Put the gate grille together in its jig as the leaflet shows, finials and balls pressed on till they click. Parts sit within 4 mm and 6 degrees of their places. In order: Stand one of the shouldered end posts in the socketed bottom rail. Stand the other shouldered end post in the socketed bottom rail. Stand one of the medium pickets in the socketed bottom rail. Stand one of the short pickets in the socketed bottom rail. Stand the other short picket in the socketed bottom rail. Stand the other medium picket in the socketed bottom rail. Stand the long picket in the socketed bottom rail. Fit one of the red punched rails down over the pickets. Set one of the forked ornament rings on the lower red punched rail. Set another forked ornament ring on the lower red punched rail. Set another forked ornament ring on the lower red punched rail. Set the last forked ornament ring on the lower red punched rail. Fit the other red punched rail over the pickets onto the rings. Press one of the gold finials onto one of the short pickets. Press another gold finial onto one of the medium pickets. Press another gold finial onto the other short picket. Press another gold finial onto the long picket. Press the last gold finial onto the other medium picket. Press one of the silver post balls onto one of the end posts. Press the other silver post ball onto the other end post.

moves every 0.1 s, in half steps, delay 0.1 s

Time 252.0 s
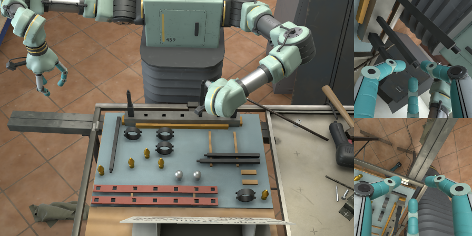C551 R394735478500600500514500599046t500469647i527516647m474515647e363695539 L535740477515560578410476536018t500519644i515492643m486492644e581688473

L492548454488484486500t500504503i506497504m494496504
L495542465481478479500t500499500i498501500m502501500
L496530477477472475500t500506503i507496504m492496504
L498522484474470472500m495497502
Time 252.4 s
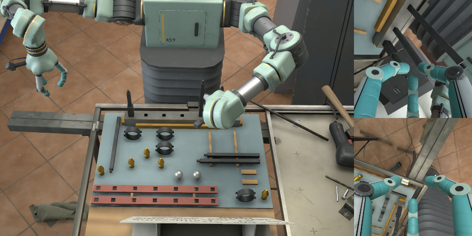C551 R394736478500600500514500599046t500469647i527516647m474515647e363694539 L534747469513564575405486529018t500518645i514492645m486492645e578692471

L498520487474468472500
L498518487472468471500
L498518484474466472500
L498518484474466472500
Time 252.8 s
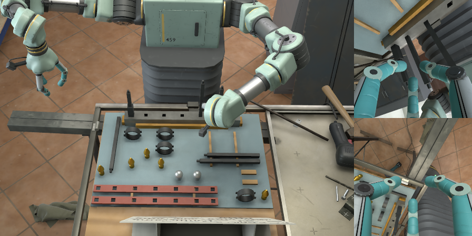C551 R394735478500600500514500599046t500469647i527516647m474515647e363695539 L533751466512573567401504513027t500522647i519489647m481489647e580693471

L500518486474464475500
L500518486475464477500
L498518487474462478500
L498518487475460480500
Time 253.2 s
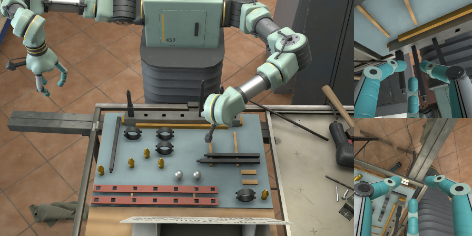C551 R394735478500600500514500599046t500469647i527516647m474515647e363695539 L532754463510580559402519492027t500522647i519489647m481489647e582693471

L498518487475460480500
L500518486475460480500
L498518484475460480500
L497518486475460482500
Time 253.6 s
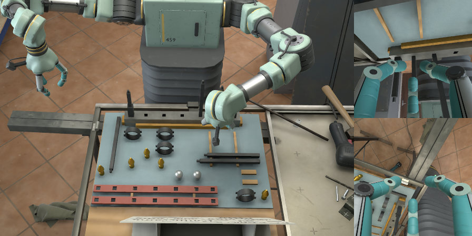C551 R394735478500600500514500599046t500469647i527516647m474515647e363695539 L532758460508587549409527467027t500522647i519489647m481489647e585694472

L498518487476458485500
L498518487476458485500
L500518486476456488500
L500518486476456488500
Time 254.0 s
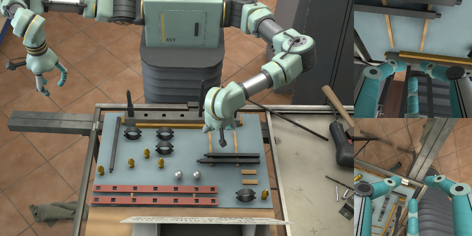C551 R394735478500600500514500599046t500469647i527516647m474515647e363695539 L531761457506592539422529444027t500522647i519489647m481489647e587696472

L498518487477456489500
L498518487477456489500
L498518487479456491500
L498520484479454491500
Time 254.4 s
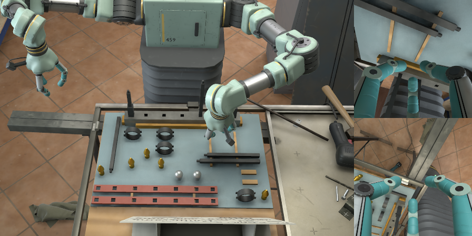C551 R394735478500600500514500599046t500469647i527516647m474515647e363695539 L530764454504596528440524424027t500522647i519489647m481489647e590698473

L497520486479454494500
L498518484479454496500
L498518487477454498500
L500518486479454499500
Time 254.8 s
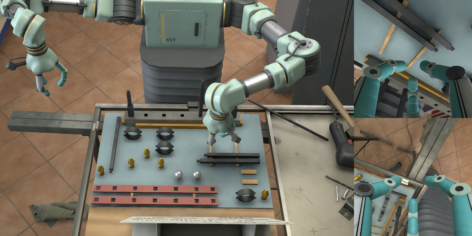C551 R394735478500600500514500599046t500469647i527516647m474515647e363695539 L530768451502599517462516409027t500522647i519489647m481489647e592700473

L498520487479454499500
L498518487479456499500
L500516489482460499500
L500512492484468499500
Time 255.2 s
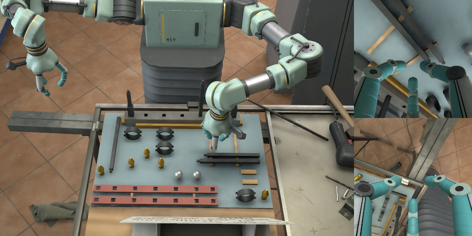C551 R394735478500600500514500599046t500469647i527516647m474515647e363695539 L529771449500600505486505401027t500522647i519489647m481489647e594703473

L500506494490478499500
L501502499
hold
hold
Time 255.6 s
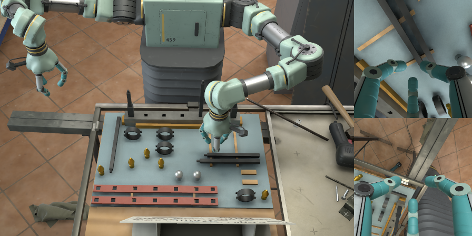C551 R394735478500600500514500599046t500469647i527516647m474515647e363695539 L529773447500600500499500400027t500522647i519489647m481489647e594704473

hold
L503510503
L503524503
L503540503
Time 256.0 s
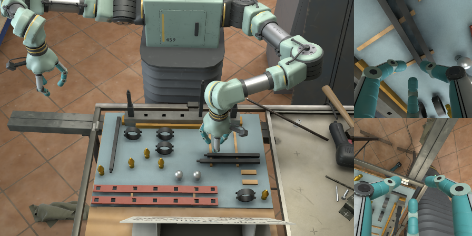C551 R394735478500600500514500599046t500469647i527516647m474515647e363695539 L529774447500600500499500400027t500522647i519489647m481489647e594704473

L503546503
L503542503
L502532504501500501500
L502518510
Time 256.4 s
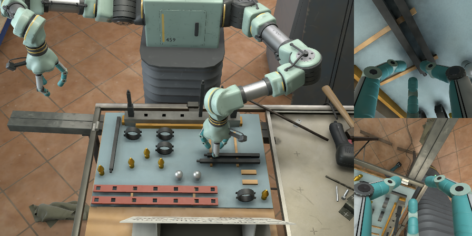C551 R394735478500600500514500599046t500469647i527516647m474515647e363695539 L529781447500600500499500400027t500522647i519489647m481489647e594709472

L500508514
L503500520
L502500521
L503500517
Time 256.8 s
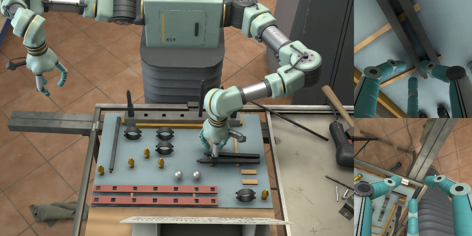C551 R394735478500600500514500599046t500469647i527516647m474515647e363695539 L529782449500600500499500400027t500522647i519489647m481489647e595710472

hold
L503500500
L503500494
L501504493
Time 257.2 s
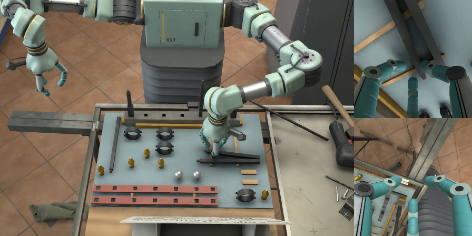C551 R394735478500600500514500599046t500469647i527516647m474515647e363695539 L529783450500600500499500400027t500522647i519489647m481489647e595710473

L501508496
L501510499
L501512501t500495500i496502500m504502500
Lm504503500
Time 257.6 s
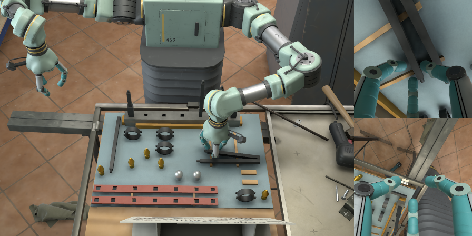C551 R394735478500600500514500599046t500469647i527516647m474515647e363695539 L529784449500600501499501400026t500521647i518489647m482489647e594711472

L503506503t500494500i495503500m505503500
L503502503t500500499i495503500m500500499
Lt500501499i495503500m500500499
Li495503500
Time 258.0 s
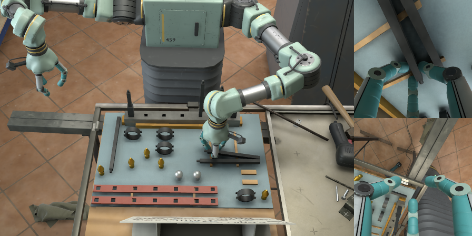C551 R394735478500600500514500599046t500469647i527516647m474515647e363695539 L529785449500600500499500400019t500519647i513493647m483490647e594712472

Li495503500
Li495503500
Li495503499
Lt500495498i493504496m506503498
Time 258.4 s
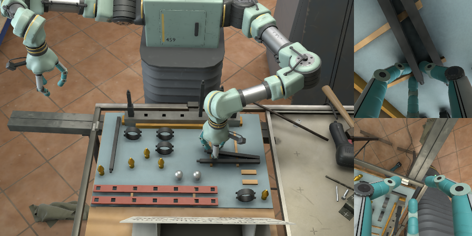C551 R394735478500600500514500599046t500469647i527516647m474515647e363694539 L529785449500600501499501400017t500520646i508495647m482490646e594712472

Lt500485493i482511487m519510490
Lt500475486i474516476m530517479
Lt500474485i474518475m533518475
L506492500i483518482m532518475
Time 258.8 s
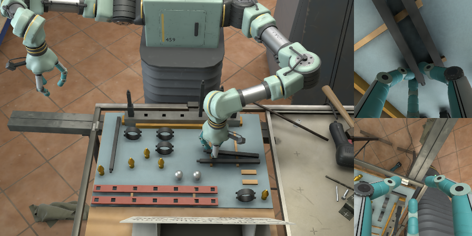C551 R394735478500600500514500599046t500469647i527516647m474515647e363694539 L529785449500600501499501400012t500517645i494496640m484492646e594712472

L508480500t500475485i491517489m533518474
L513460498t500477486i485518482m532514477
L520438497m532513477
L525424499t500479488i487516485m528511481
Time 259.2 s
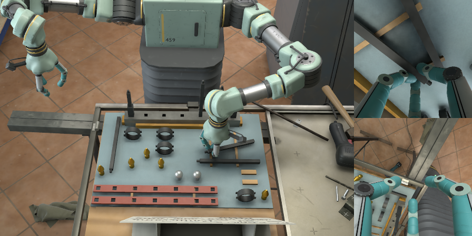C551 R394735478500600500514500599046t500469647i527516647m474515647e363694539 L530781449500600501499501400010t500515645i493495640m485497645e596709473

L531418499t500485492i492513491m523507487
L538412497t500483491i491514490m524508486
L549412494t500481489i488516486m527510482
L559414493500500506500t500478487i486517483m530511479
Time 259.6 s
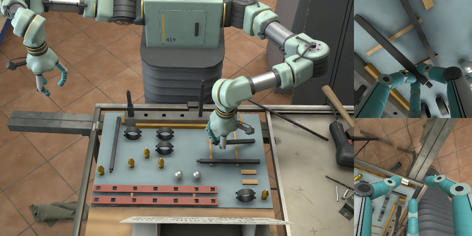C551 R394735478500600500514500599046t500469647i527516647m474515647e363695539 L535768448500600500499500400010t500516645i493495640m484497645e600701477

L565422492502500513500t500477486i485518482m531512478
L568432492504500523500
L566442494505500532500
L565446492505500541500
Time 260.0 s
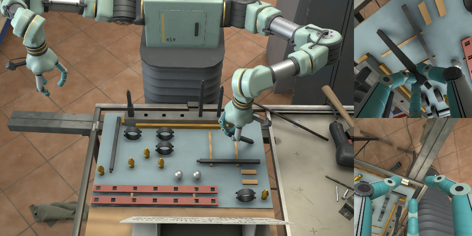C551 R394735478500600500514500599046t500469647i527516647m474515647e363695539 L545757447490599502499502400010t500515645i493495639m484498644e611698484

L563448494507500545500
L563446494507500548500
L563442494506500549500
L563440494506500549500
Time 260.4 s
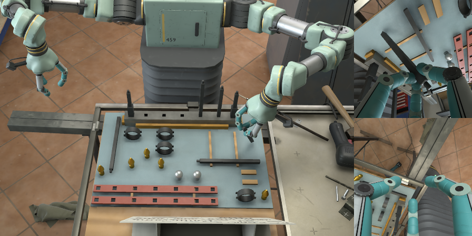C551 R394735478500600500514500599046t500469647i527516647m474515647e363695539 L554749445464593506498505400010t500515645i493495639m484499644e623703494

L565438492506500549500
L565436492507500548500
L565434492507500548500
L558438494507500545500
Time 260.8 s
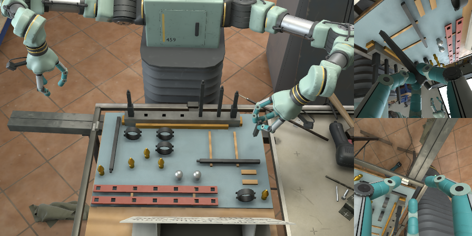C551 R394735478500600500514500599046t500469647i527516647m474515647e363695539 L564739444441580509496508400010t500515645i493495639m484499644e630706501

L551446496507500539500
L535460498505500530500
L521476501
hold
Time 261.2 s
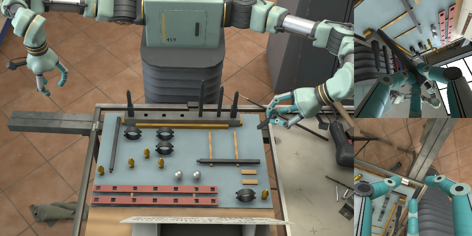C551 R395735478500600500514500599046t500469647i527516647m474515647e363695539 L570731443427567511494510401010t500515645i493495639m484498644e632708503

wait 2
L500496503
hold
L487496507497500500500
L465498517494502500500
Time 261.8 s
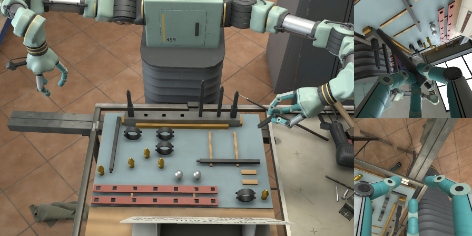C551 R394735478500600500514500599046t500469647i527516647m474515647e363695539 L571731443426567511494510401010t500515645i493495639m484498644e632708503

L436498530489502500500
L408498542486504500500
L386496552483504501500e500500500
L376498556482506502500
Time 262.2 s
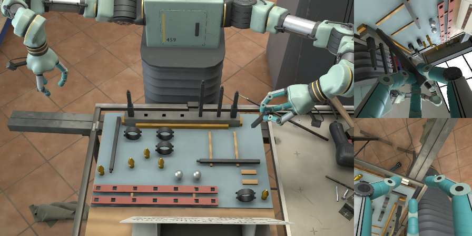C551 R395735478500600500514500599046t500469647i527516647m474515647e363695539 L560731447427568508493504400010t500515645i493495639m484498644e633709505

L372498558480506501500
L370498559480506501500
L370498559480506501500
L370498559480506501500
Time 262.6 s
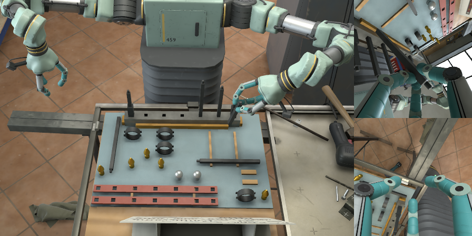C551 R394735478500600500514500599046t500469647i527516647m474515647e363695539 L540732456427569503489493401010t500515645i492495639m484498644e631708502

L370498559480506501500
L370498559479506499500
L370496559479506499500e436470437
L370498559479506499500e424460434
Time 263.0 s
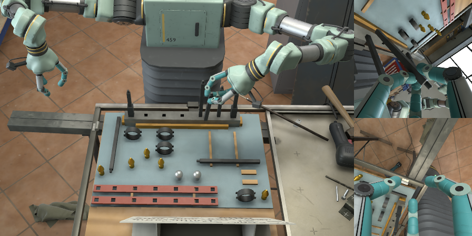C551 R394735478500600500514500599046t500469647i527516647m474515647e363695539 L519732464428569498486482403010t500515645i492495639m484499644e623705493

L370498559479506499500
L372498560479506499500
L372498560480506498500
L373498559480504498500
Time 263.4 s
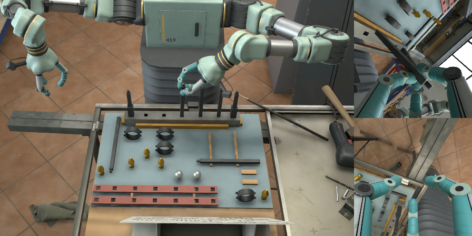C551 R394735478500600500514500599046t500469647i527516647m474515647e364695539 L498733473429569492482471406010t500515645i492495639m484499644e608698482

L376500556482504499500
L383502554482504499500
L401510547484504499500
L428518536487504499500e403486472
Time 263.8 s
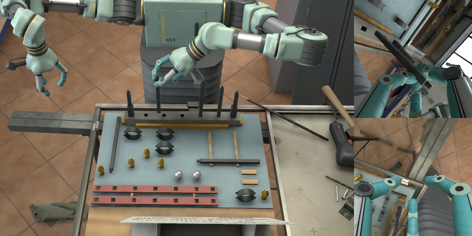C551 R394735478500600500514500599046t500469647i527516647m474515647e364695539 L478733481429569487480462410010t500515645i492495639m484499644e586691473

L455526524e436500481
L481528515
L496524507
hold
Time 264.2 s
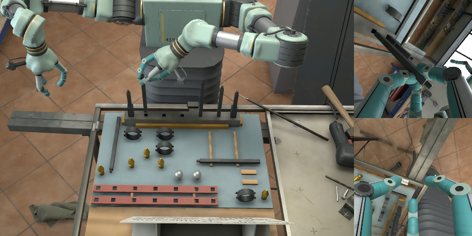C551 R394735478500600500514500599046t500469647i527516647m474515647e364694539 L470738485429569485478458412011t500515645i492495639m484499644e577691471

hold
hold
hold
L503498503500502500500
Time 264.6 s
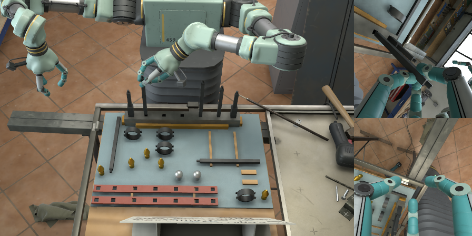C551 R394735478500600500514500599046t500469647i527516647m474515647e364694539 L470739485429569485478458412011t500515645i492495639m484499644e577692470

L503500503
L503502503500504500500
L503504503
L503506503
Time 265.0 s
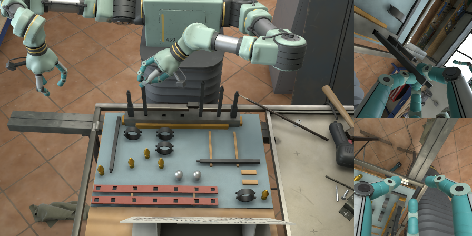C551 R394735478500600500514500599046t500469647i527516647m474515647e364694539 L470740485429569486477458412011t500515645i492495639m484499644e578693470

L503510503
L503510503
L503510503
L503506503
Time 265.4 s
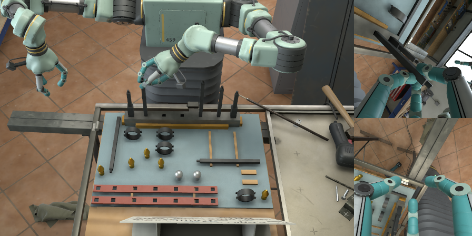C551 R394735478500600500514500599046t500469647i527516647m474515647e364694539 L470741485429569486476458412011t500515645i492495639m484499644e578694470

hold
hold
hold
L503502503
L504508501
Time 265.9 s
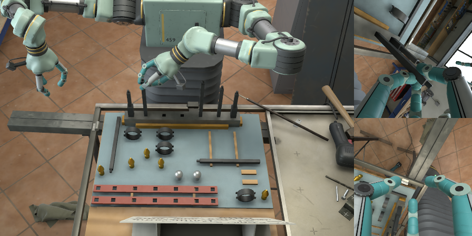C551 R394735478500600500514500599046t500469647i527516647m474515647e364694539 L470742485429569486476458412011t500515645i492495639m484499644e577695470

L504516501
L504520501501500501500
L504524501
L503524503
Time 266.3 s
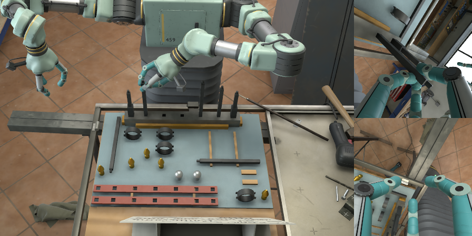C551 R394735478500600500514500599046t500469647i527516647m474515647e363694539 L470745485429569486476458412011t500515645i492495639m484499644e578698469

L503522503e498520496
L503520503t500483490i489513488m524509485e497514497
Lt500494497i496505496m509503496
Lt500501500i501500500m499500500
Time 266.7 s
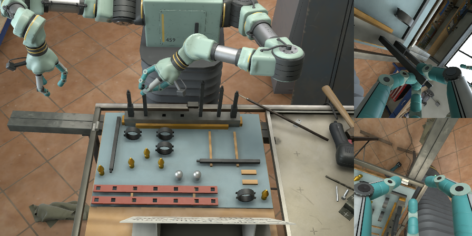C551 R394735478500600500514500599046t500469647i527516647m474515647e364695539 L470749485429569487477459412011t500515645i492495639m484499644e577701468

Lt500502500i502499500m499499500
Lt500503500i503499501m498498500
Lt500504499i504499500m498498499
L501498501t500511501i523491505m495493501
